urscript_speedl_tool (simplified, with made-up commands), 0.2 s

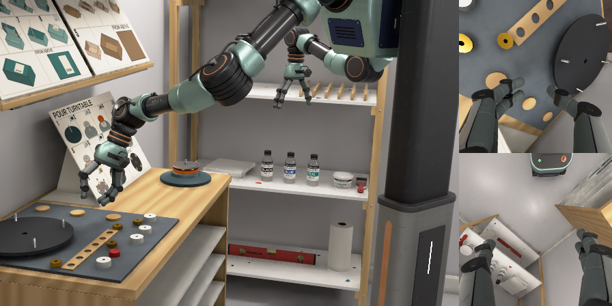R 242 368 2199, 0 100 0, -81 0 -58, 126, tips 0 -75 146, 12 74 147, -12 74 147. L -333 513 1516, -37 90 -22, -75 -43 -50, 35, tips 0 27 145, 12 -26 147, -12 -26 147. Base. Camera 595, 1 25 97, 100 -3 0

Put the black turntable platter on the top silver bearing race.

right: speedl(in_tool([0.000, 0.000, 0.000, 0.00, 0.00, 0.00]), a=5)
right: rq_move(0)
right: set_thumb([0.000, 0.000, 0.000])
right: set_index([0.000, 0.000, 0.000])
right: set_middle([0.000, 0.000, 0.000])
left: speedl(in_tool([0.088, 0.183, 0.097, -0.20, 0.01, 0.06]), a=5)
left: rq_move(183)
left: set_thumb([0.000, 0.000, 0.000])
left: set_index([0.000, 0.000, 0.000])
left: set_middle([0.000, 0.000, 0.000])
set_base([0.000, 0.000, 0.00])
